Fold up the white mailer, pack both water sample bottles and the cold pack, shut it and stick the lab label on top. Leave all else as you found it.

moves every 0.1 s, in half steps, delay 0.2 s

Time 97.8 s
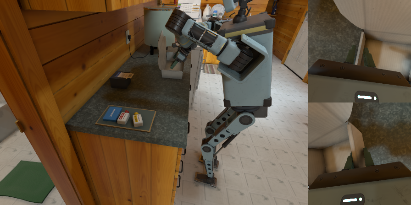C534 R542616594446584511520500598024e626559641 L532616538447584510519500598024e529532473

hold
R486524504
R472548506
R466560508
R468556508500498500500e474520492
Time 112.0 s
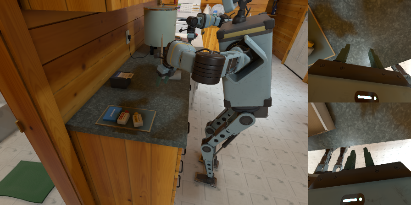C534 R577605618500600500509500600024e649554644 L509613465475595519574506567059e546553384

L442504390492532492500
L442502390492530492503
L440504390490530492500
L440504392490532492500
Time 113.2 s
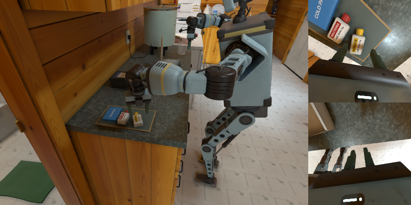C534 R577605618500600500509500600024e649554644 L482624412498599514598499522069e555563375

hold
hold
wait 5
L496524498500502500487
L490546498
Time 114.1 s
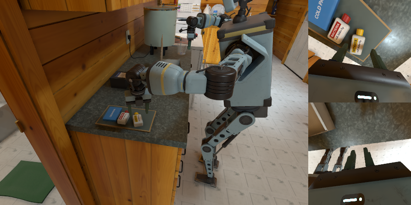C534 R577605618500600500509500600024e649553644 L482624412497599514598500522069e555563375

L492552498500502500500
L498540498
L500528498
L500520500500500500486
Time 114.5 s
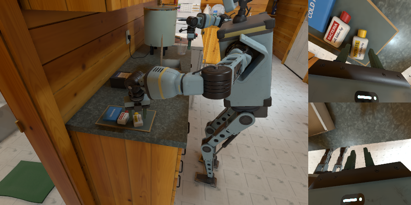C534 R577605618500600500509500600024e649554644 L481632412498599514598500520056e553563377

L498512500
hold
L498506500500500500496
L498500500
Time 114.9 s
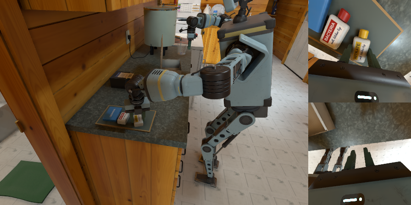C534 R577605618500600500509500600024e649553644 L481635412497599514598500520044e552563377

L498464500
L498426500
L500438500
L502476500
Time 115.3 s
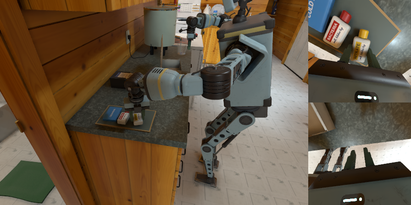C534 R576605618500600500509500600024e649554644 L480630412497599514598500520044e553563377

hold
hold
hold
L500498500
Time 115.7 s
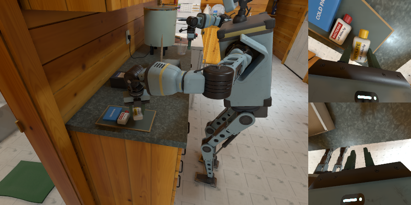C534 R577605618500600500509500600024e649554644 L481625412498599514598500520044e554562376

L502490504
L512452522500498500500
L526416546500494500500
L542430578500482500500
L554468602498470500500
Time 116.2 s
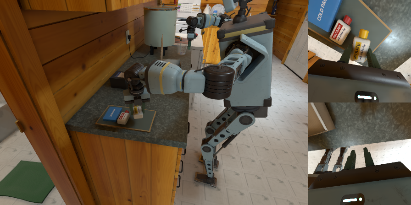C534 R577605618500600500509500600024e649554644 L481621414497599514598500521044e554562376

L558492616500466500500
L558496620500464500500
L560498618500464498500e464476528
L560500618502464498500e458466536
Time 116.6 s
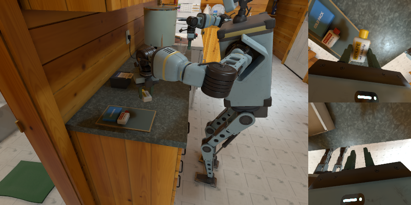C534 R577605618500600500509500600024e649553644 L492611434494599512592501538044e554561377

L558500618502464500500
L558500618500464500500
L558498618500466500500
L558498616502466500500e440454592
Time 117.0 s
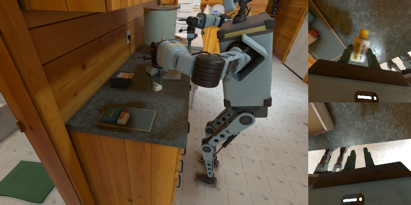C534 R577605618500600500509500600024e649554644 L504611459491599511579501561044e544554385

L558498616502464500500
L558498618500462500500
L558498620500464500500e452464632
L554500620502464500500e466464638
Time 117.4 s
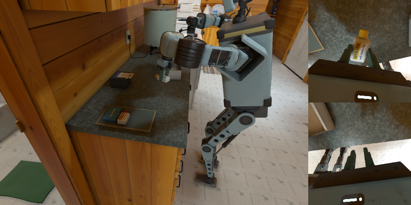C534 R577605618500600500509500600024e649554644 L516610484488599508561501580044e531545404

L548500620502466500500e478472640
L540498624502472500500e490478640
L530502626500478500500
L520502630500482500500
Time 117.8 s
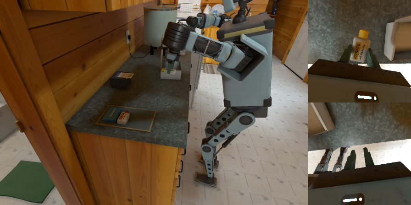C534 R577605618500600500509500600024e649553644 L528610510487599505538501592044e523538434

L516502630502484500500
L512502630502484500500e530508626
L512500632502484500500
L512502632502484502500
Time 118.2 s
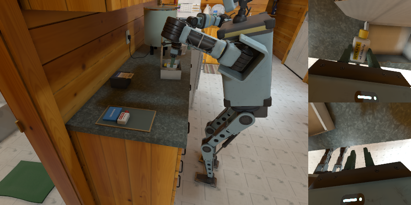C534 R577605618500600500509500600024e649553644 L533611538487599502524501597044e524538463

L510514628502486502500
L508534616502486502500
L504568576e542554576
L500596532e520554542
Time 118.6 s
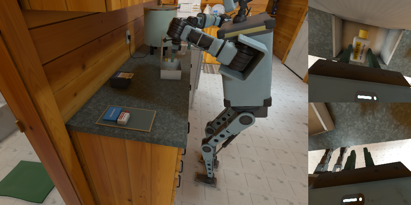C534 R577605618500600500509500600024e649553644 L536612566487599501513500599044e534543490

L494594506
L494570498
L496548498500500500500
L498532498
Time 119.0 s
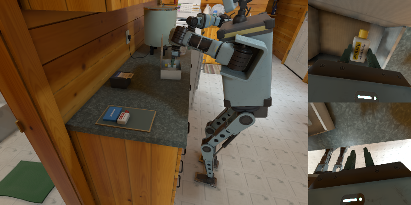C534 R577605618500600500509500600024e649554644 L537629576486599501509500600044e539555501

L498516498
hold
hold
L500504500498500500513
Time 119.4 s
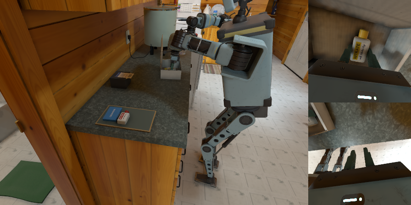C534 R577605618500600500509500600024e649554644 L537636576486599502509500600044e539560502

hold
hold
hold
L502470498
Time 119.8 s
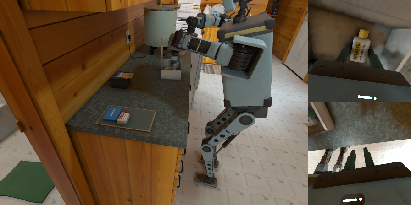C534 R577605618500600500509500600024e649554644 L537637576486599501509500600057e539560502

L506420498e498450490
L506388490e494430478
L506388472e488424464
L498420440
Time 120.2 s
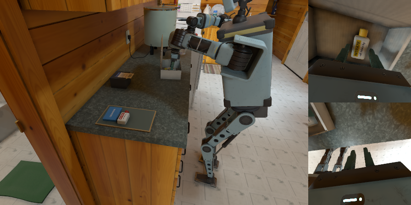C534 R577605618500600500509500600024e649554644 L537629576486599501509500600057e539555501

L488460404
L482490378
L482498372e450472386
L482498374e462474386
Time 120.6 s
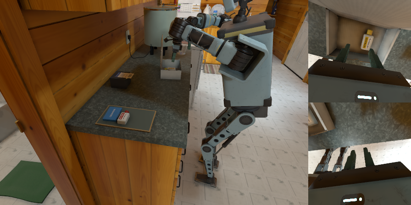C534 R577605619500600499509501600024e649554644 L537612564486599501509500600057e533542488

L484500372e470478382
L482500374
L478504372
L468500374500492498500
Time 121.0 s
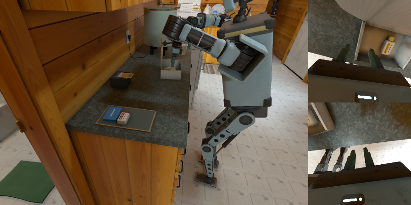C534 R577605618500600500509500600024e649553644 L534611537486599502509499600057e525536463

L456502378498478498500e502502376
L446502382498464500503e512502384
L436502388498456500500e518508392
L430506392498454500500
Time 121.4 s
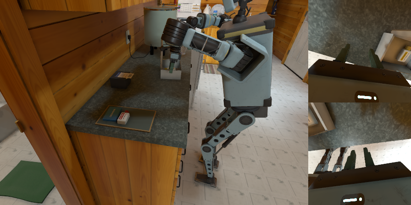C534 R577605618500600500509500600024e649554644 L527611510486599501502499600057e523536436

L426504394498454500500
L428504394498456500500
L428502396500456500500e530522424
L428502394500454500503e532520430
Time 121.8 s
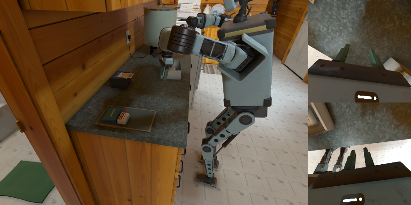C534 R577605618500600499509501600024e649553644 L513612487487599496469500595060e527540414

L430502396498456502500e532522438
L428502394498456502500e528522450
L428502396498456500500e524528460
L428504396500456500503e520534464
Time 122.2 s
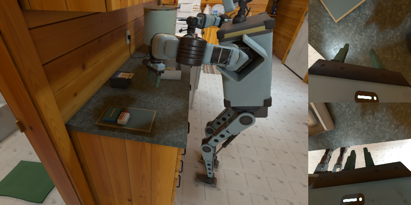C534 R577605618500600500509500600024e649554644 L498612464489599492440500580063e534545399

L430504396498456502500
L430504394498454502500
L428500396500456500500
L430508400500458500500e496504504
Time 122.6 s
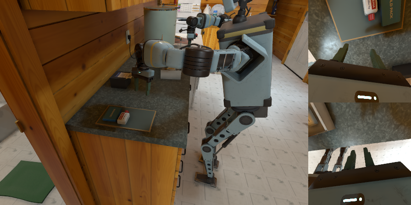C534 R577605618500600500509500600024e649554644 L483613441493599489417500556066e539551391

L434520404498458502500e486504514
L450538428498468502503e484510516
L474556466
L492550492
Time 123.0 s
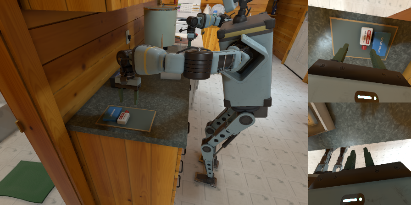C534 R577605618500600500509500600024e649553644 L468615419497599487403500526066e538553391

L500526502498500502500
hold
L500500502500500500500
hold
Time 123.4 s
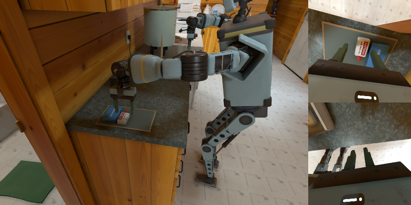C534 R577605618500600500509500600024e649553644 L465624414497599486402500519069e537556392

hold
hold
L494522508500500500485
L488542514
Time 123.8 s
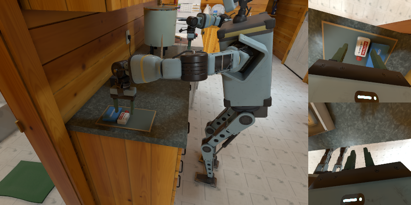C534 R577605618500600500509500600024e649553644 L465624414497599486402500519069e537556393

L492548510
L496538504
L500528500
L500520500500500500488
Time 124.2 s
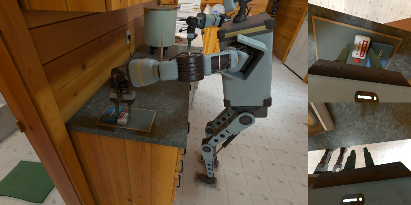C534 R577605618500600500509500600024e649553644 L463632416498599486402500519054e534558395

L498512500
L496506500500500500496
hold
L496498500
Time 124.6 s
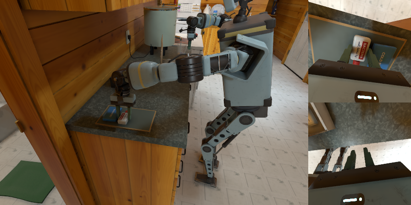C534 R577605618500600500509500600024e649553644 L463635416498599486402500519044e533560396

L498462500
L498426500
L500438502
L502476500
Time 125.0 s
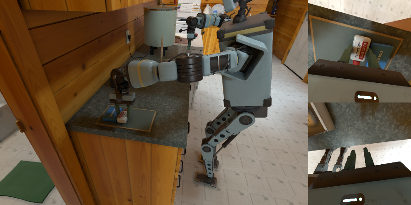C534 R576605618500600500509500600024e649554644 L462630416497599486402500519044e534559396

hold
hold
hold
hold
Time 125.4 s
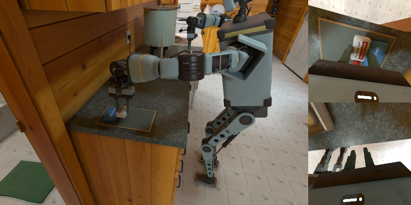C534 R577605618500600500509500600024e649553644 L463624416498599486402500519044e535557395

L518454522500502500500
L536414546500506500500
L556426574500520500500
L570466594500532500500
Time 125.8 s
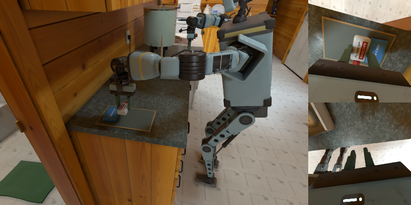C534 R576605618500600500509500600024e649553644 L465618419497599486402500520044e535556394

L576490606500540500500
L576496610500540498500e494486510
L578500610502538498500e488480520
L578498612502540498500
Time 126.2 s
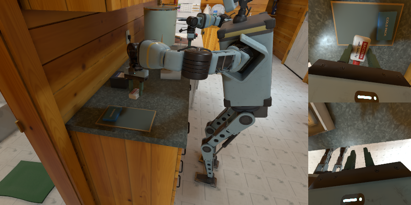C534 R577605618500600500509500600024e649553644 L479611439493599487410500543044e538553392

L578498610502540500500
L578502610500540498500
L578500610500540498500e468476560
L576498610500540500500e466476572
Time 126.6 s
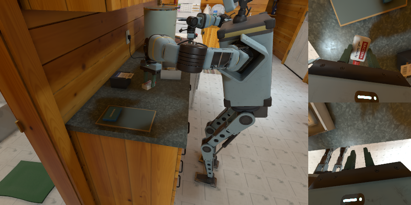C534 R577605618500600500509500600024e649553644 L496611463490599490426500567044e534550397

L576498610502538500500e468476578
L578500610502538498500e470476590
L576496610502540498500
L574500610500540500500
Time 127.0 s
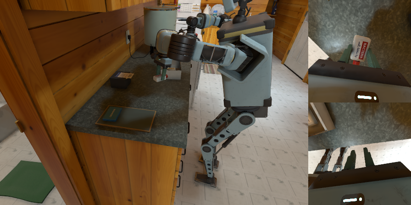C534 R577605618500600500509500600024e649554644 L512611487488599493448500586044e527545412

L566502614500538500500
L554498622500536500500e490490624
L534500626500532498500e500492624
L518502630502528500500
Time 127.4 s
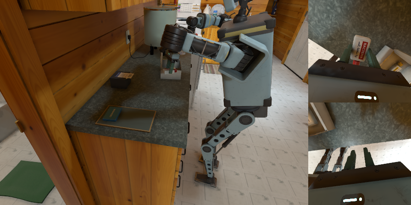C534 R577605618500600500509500600024e649553644 L527610511486599496475501597044e521541436

L508500634502524500500
L502504634502524500500
L498514630502524500500e530526614
L496530620502522502500e534532604
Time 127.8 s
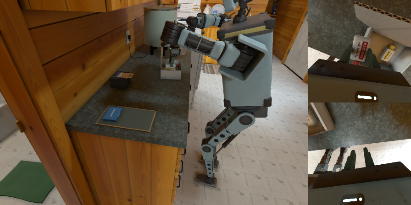C534 R577605618500600500509500600024e649553644 L531611540487599498495501600044e522542463

L496564580502514502500e524546574
L498596536e510556542
L496592508
L496572498
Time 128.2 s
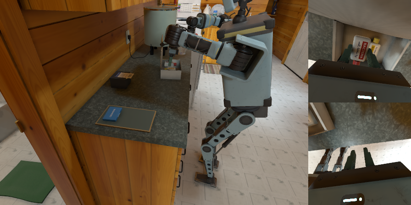C534 R577605619500600500509500600024e649554644 L531621561486599501509501600044e528550484

L498548498500500500500
L498534498
L498516500
hold
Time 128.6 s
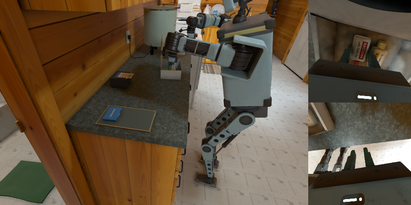C534 R577605618500600500509500600024e649554644 L531635561486599501509500600044e528559487

L500500500
hold
L500500498500500500513
hold
L500500500
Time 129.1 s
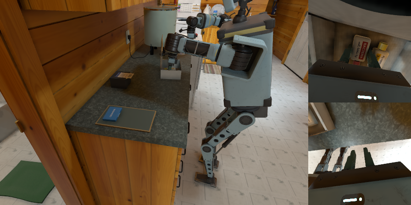C534 R577605618500600500509500600024e649554644 L530636561486599501509500600044e529560487

hold
L500492500
L504446500
L508400496e500440486
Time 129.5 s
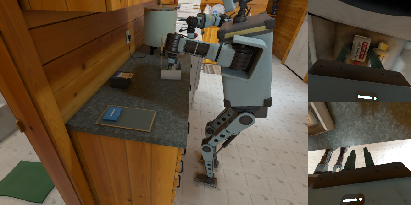C534 R577605618500600500509500600024e649554644 L530636561486599501509500600057e528560487

L508388476e496428470
L506404450
L500442414
L496480386
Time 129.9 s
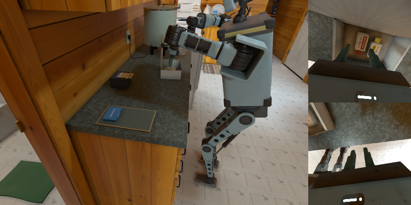C534 R577605619500600499509501600024e649553644 L532617558486599501509500600057e528550484

L492496370e468484382
L492498370e478484378
L488500372e486492376
L476500376498494498505e494500374
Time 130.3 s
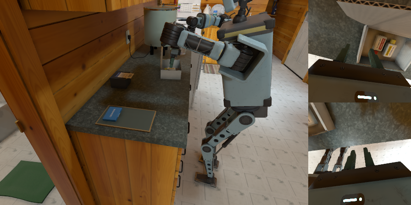C534 R577605618500600499509501600024e649553644 L531611534486599502509500600057e522543462

L452504384498478498500e502506378
L432502392500462500504e512506390
L418504400498454500500
L412504404498452500505
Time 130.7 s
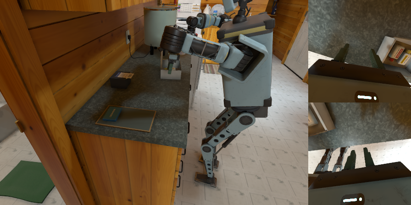C534 R577605618500600500509500600024e649554644 L524611508486599500498499600065e521543436

L410506408498452500500
L408502408500454500504
L408504408500454500500e520512444
L410504408498454500504e518508456
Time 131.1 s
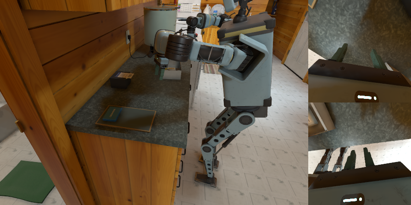C534 R577605618500600500509500600024e649553644 L505612488487599495464500593074e525546417

L410502410498454502500e514508468
L410500412500456502504
L410504408500454502500
L410504410498454500504
